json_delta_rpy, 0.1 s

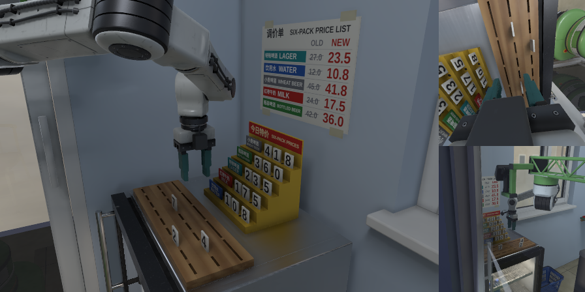R 730 -28 178, 0 1 -100, -100 -6 0, 50. Base. Camera 490 -752 492, 37 88 -30, 92 -40 -1

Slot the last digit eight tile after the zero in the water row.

{"done": true}
